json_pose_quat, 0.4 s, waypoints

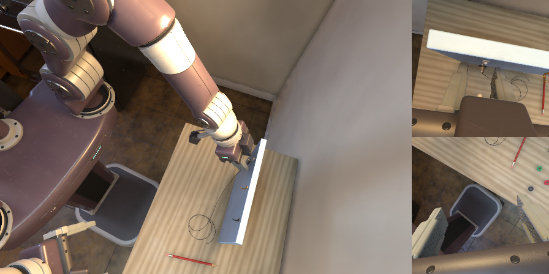R 307 -119 349, 15 38 -92, 72 -68 -16, 94. L 517 228 295, 49 6 -87, 12 -99 1, 33. Camera 476 -18 882, -13 40 -91, 90 43 6
{"right": {"position": [0.307, -0.119, 0.349], "rotation": [0.149, -0.905, -0.373, -0.143], "gripper": 0.094}, "left": {"position": [0.517, 0.228, 0.295], "rotation": [0.013, -0.965, -0.060, -0.257], "gripper": 0.033}}

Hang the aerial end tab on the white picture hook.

{"right": {"position": [0.307, -0.119, 0.348], "rotation": [0.149, -0.904, -0.375, -0.143]}, "left": {"position": [0.490, 0.227, 0.310], "rotation": [0.014, -0.964, -0.060, -0.257], "gripper": 0.061}}
